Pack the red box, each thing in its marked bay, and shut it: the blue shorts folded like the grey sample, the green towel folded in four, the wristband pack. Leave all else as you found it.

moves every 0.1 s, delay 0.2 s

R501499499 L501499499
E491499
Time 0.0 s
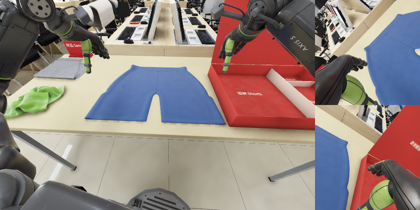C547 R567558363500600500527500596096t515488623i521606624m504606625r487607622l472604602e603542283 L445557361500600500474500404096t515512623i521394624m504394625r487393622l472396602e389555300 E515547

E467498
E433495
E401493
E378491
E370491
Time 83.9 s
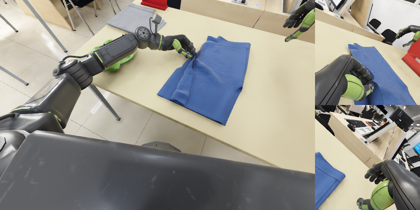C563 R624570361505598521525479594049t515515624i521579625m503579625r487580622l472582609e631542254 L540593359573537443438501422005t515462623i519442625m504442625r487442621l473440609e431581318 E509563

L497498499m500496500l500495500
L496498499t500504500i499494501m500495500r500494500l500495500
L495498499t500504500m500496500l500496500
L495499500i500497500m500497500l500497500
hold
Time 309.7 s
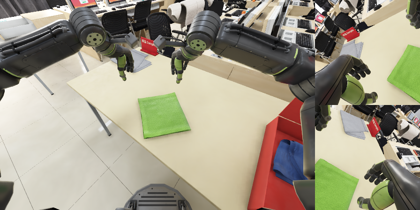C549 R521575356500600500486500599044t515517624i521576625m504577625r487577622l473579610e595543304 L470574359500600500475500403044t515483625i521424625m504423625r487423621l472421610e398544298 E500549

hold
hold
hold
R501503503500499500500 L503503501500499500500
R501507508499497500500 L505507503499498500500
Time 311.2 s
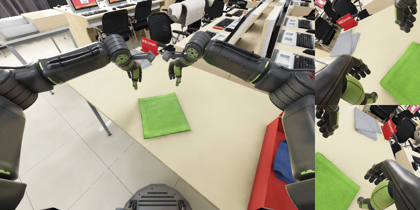C549 R523595374502600494465506594044t515517624i521576625m504576625r487577622l473579610e591554307 L478594367499600494490494401044t515483625i521424625m504424625r487423621l472421610e409552305 E500549

R498530510499495499500 L503530505498497500500e510516504
R498530509499499500500 L501530506498499500500e509516503
R498528506498500499500 L498529505e505514501
R498523504 L498524504499500500500
R499517502 L498517503
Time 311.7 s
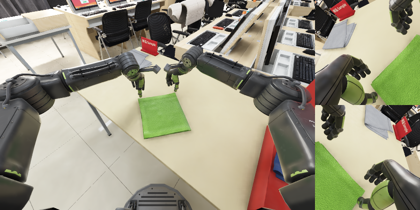C549 R523612381504599491455510589044t515517624i521576625m504576625r487577622l473578610e585561309 L480611370500599489497489401044t515483625i521424625m504424625r487423621l472422610e415559308 E500549

R500511501 L498511502
R500505500500501500500 L499505500500500500500
hold
R500499499500500500500
R500498499
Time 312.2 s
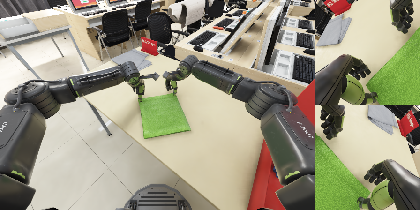C549 R522621382505599489456512589044t515517624i521576625m504576625r487577622l473578610e582565309 L479619372500599488497488401044t515483625i521424625m504424625r487423621l472422610e416563308 E500549

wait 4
R499498498 L500498499
hold
R500498499
hold
hold
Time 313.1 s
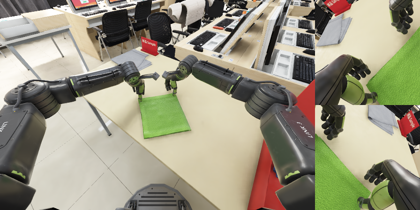C549 R522620382505599489456512589044t515517624i521576625m504576625r487577622l473578610e582565309 L479619372500599488497488401044t515483625i521424625m504424625r487423621l472422610e416563308 E500549

R500504499499500501500 L499504500500500499500
R501510499499500503500 L498509501500500497500
R501512499499500503500 L498512502500499497500
R501511499498500503500 L499511502500499497500
R500506499 L500506500500500498500
hold
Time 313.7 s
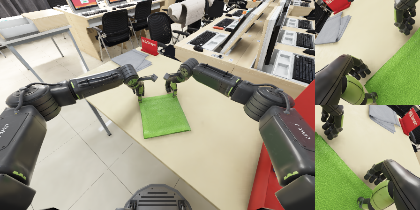C549 R522624382502599487455512589044t515517624i521576625m504576625r487577622l473578610e582568309 L479623373503599488498488401044t515483625i521424625m504424625r487423621l472422610e416565307 E500549

hold
hold
R500499499 L500500499
R500501499 L500501499
R500502498 L500502498
R500502498 L500502498
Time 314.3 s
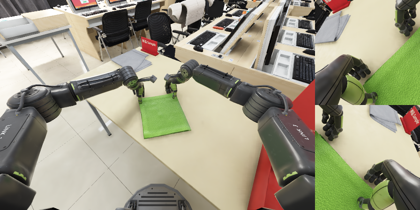C549 R522626382501599486455512588044t515517624i521576625m504576625r487577622l473578610e581569309 L479625373505599488497488401044t515483625i521424625m504424625r487423621l472422610e415566307 E500549

R500502498 L500503499
R500503498 L500503499t501500500
R500503498 L500503498
R501503499t500501500 Lt501499499
L500504498i500501500m501499500
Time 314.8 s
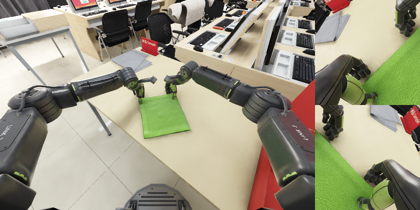C549 R522627382501599487455512589043t515517624i521576625m504576625r487577622l473578610e581570309 L479626374505599488497488401044t515483625i521424625m504425625r487423621l472422610e415567307 E500549

R501503498 Lm501499501
Ri500501500m500501501
R500504498 Lt500499500
Lm500498501
hold
Rm500502502
Lt499500501m500497502
hold
R501504498t500504500i500498500m500500501r500494500l500494500 Lt500497500i500501500m500499501r500506500l500506500
Rt501510499i500495500m500499500 Lt500490499i500505500m500502500
Rt501516497i500492499m500496499r500495500 L500503498t501484497i500508499m500504499r500505500
R501503498t500499500i500499500m500499500r500502500l500503500 Lt501488498r500503500l501503500
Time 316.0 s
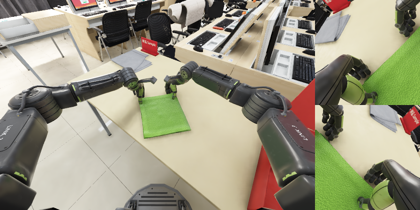C549 R522627383500599488455511589042t515518624i521576625m504575625r487575622l473577610e581570309 L479626374504599489497489401042t515482625i521425625m504425625r487425621l472423610e415567307 E500549

Rt499500500i500499500r500497500l500497500 Lt501489498i500507499m500505500r500504500l501504500
Rt500504500i500497500m500499501 L500502498t500496500i500503500r500504500l500504500
R500503498t500510498i500494499m500498500 L500503498t499500500i500501500r500504500l500504500
Rt500508498i500496499r500498500l500498499 Lt499502501m500502501r500504500l500504500
Rt500503500i500498500r500497500l500497500 Lt499503501
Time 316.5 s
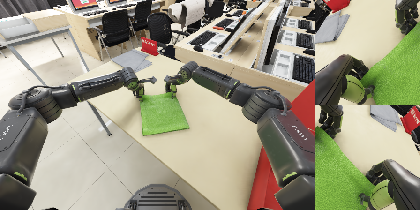C549 R522627382501599487455512589030t515526624i521570625m504573624r487569622l473571610e581570309 L479626373505599488497488401019t516467622i521434624m504431624r487433621l473431610e415567307 E500549

R501503498t500498501i500501501m500499501 L500503498t499504501i500499501m500500501
Rr500499500l500499500 Lt499504501
Rt500495501i500502500r500502500l500502500 Lt499506501i500498501m500498501r500497500l500497500
Rt499493501i500503500m500500501r500504500l500504500 Lt500507501i500497500m500497501r500494500l500494500
Rt499493501r500504500l500504500 Lt500507501r500494500l500493500
R501504498t499493501 L500504498t500506501i500496500m500497501
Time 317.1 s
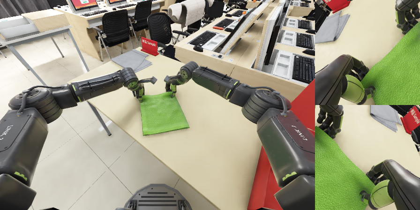C549 R522628382500599487455512589022t516531623i521567625m504570624r487566622l473568609e581570309 L479626374505599488497488401021t515470623i521434625m504433624r487436621l473434610e415567307 E500549

Rt500494501 Lt500505501i500496501m500496501
Rt500502500i500499500r500495500l500496500 Lt500498500i500499501m500499501r500506500l500506500
Rt501511498i500495499m500499500 Lt500492499i500502500m500500501
Rt502520495i500491498m500497499l500496500 Lt501486497i500505499m500502500
Rt502521494i500491498m500496499 Lt501486497i500506499m500503500
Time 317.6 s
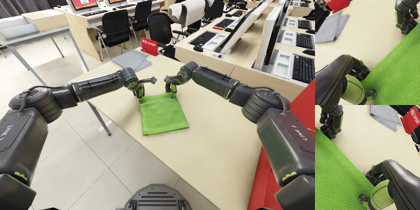C549 R522628383500599487455512589030t515524624i521569625m504570624r487569622l472571609e581570309 L479626374505599488497488401028t515476624i521432625m504432624r487431622l472428610e416568307 E500549

R500503498t502520493i499490497m500494499r500499500l500498500 L500503498t502485495i500508498m500504499r500501500l500502500
Rt501512496i499493498r500498500l500497500 Lt501490497m500503500r500502500l500502500
Rt501513495i499491498m500495500r500497500l500497500 L500503498499500500500t501489496i500507498m500504499l500503500
R500503498499500499500t501512496i500491498r500497500l500497500 Lr500502500
R500503499498500499500t502516493i500488497m500494499r500497500l500497500 L500503499498500500500t502484494i499510497m500505499r500502500l500502500
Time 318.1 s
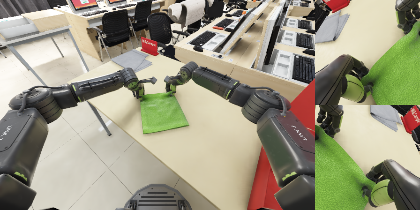C549 R522628382501599487455512589006t516542620i521562623m504564623r487565622l472566609e581570309 L479626373505599488497488401007t516460621i521438624m504437624r487437621l472435610e415568307 E500549

Rt502515494r500497500l500497500
R500503498498500499500t502519491i500486495m500494498r500497500 L500503499498500500500t503478489i499514495m500507498r500502500l500502500
Rt502518492i499487496r500497500l500498500 L499504498498500500500t503478489i500515495m500507498r500502500
R500504498498499499500t502523488i499483494m501492498l500498500 L499504498498500500500t503476488i500516495m500508498l500502500
Rt502524488 L499504498498500500500i500517494r500502500
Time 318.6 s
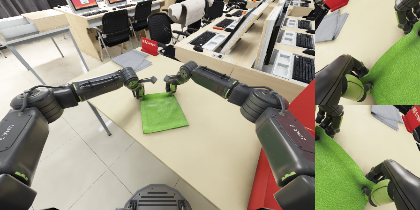C549 R522628382502599485455514588004t517542621i521561624m504562624r487560622l472562609e580570309 L479626374505599486497486401004t516458621i520439624m504439624r487440621l472438610e416568307 E500549

R501503498498500499500t503525487i499482493m500492497r500498500 L500504498498500500500t503475487m501509497r500502500l500502500
Rt503526486m500492497l500498500 Lt503474487i499518494r500502500l500502500
Rt503526486i499481493m500491497r500498500 Lt503474486i499518493
L500504498t503473486m500509497r500501500l500502500
Rt504527486l500499500 Li499519493r500502500
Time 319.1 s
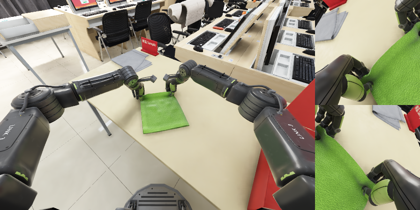C549 R522628382502598483455516588002t516543621i520560625m504560624r487557622l472559609e579570310 L479626374505599484497484401003t517458621i521440624m505441624r487443621l472441610e417567308 E500549

Ri501480492m501491496r500498500l500499500 L500503498
Rt504528485 Lt503472485m500510496
Ri501479492l500499500 Li500520492r500501500l500501500
Ri499479492m500490496
R500504498l500499500 Lt504471485
Rr500499499
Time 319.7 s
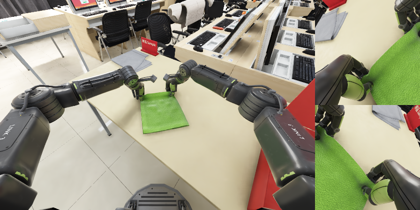C549 R522628382502598483455516588002t517543622i522560625m504560625r487555622l472557609e579570310 L479626374505599484497484401002t516458622i520440625m504441625r487445621l472443610e417567308 E500549

Rt504529484i500479491l500499500 Lm501510496r500501500l500501500
Rt504529484m501490496r500499500 Li500521492
hold
Rr500499500 Lt503471484m500511495
Rt502530484l500499500 Lm500511495r500501500l500501500
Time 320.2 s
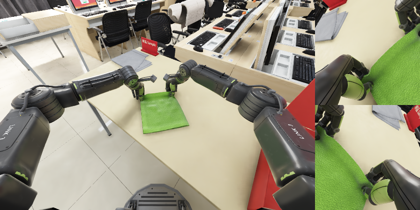C549 R522628383502598483455516588001t518543622i523559625m504559625r487554621l472556609e579570310 L479626374505599484497484401002t517458622i521440625m504442625r487446622l472444610e417567308 E500549

Lt502470483
R500503497 L500503497
R500500497500500500500 L501500497
R500496496r500499500 L501496496
R501490494501500500500m501489495 L501489494
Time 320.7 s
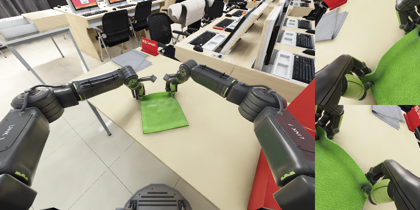C549 R522628382503598483455516588001t518543622i524559625m504559625r487554622l472555609e579569310 L479626374505599484497484401001t518458622i525441625m504442625r487447621l472445610e417567308 E500549

R501483492i495478491 L501483493501500500500
R502479490502500501500 L502479491503500500500
R503479488503500501500 L503478489503500500500
R504480486503501501500t504530483 L503478487503500500500
R503480485503501502500r500499500 L503479485504499500500
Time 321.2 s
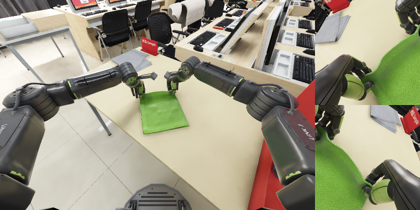C549 R523621379502599485455514588001t515543622i517560626m504558625r487553622l472555609e584567308 L480619370505599486497486401001t518458622i525441625m504442625r487447621l472445610e414565306 E500549

R504481483504501502500 L503481483504499500500
R504483481504501502500 L504483482504499500500
R504486480504501502500 L505486481505499500500e494491498
R505489480505501502500e520496489 L504489480506499500500e494494497
R506492479506501503500 L504491478506499500500t503470484
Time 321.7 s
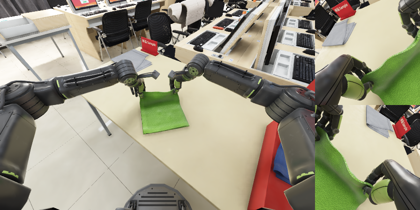C549 R525611370498600493456506590001t515543622i517560626m504558625r487552622l472555609e594564304 L482609362505600494499494400001t517458622i526441625m504442625r487447621l472445610e410561305 E500549

R505493478506501503500 L505492478507499500500
R504495479506501503500 L504494480507499500500i494521491
R503496482505501503500 L503496483505499500500m501511495l500501500
R503498487503501502500i503477490 L503498487504499501500r500501500
R502498492502501501500l500499500 L502499491t505471484
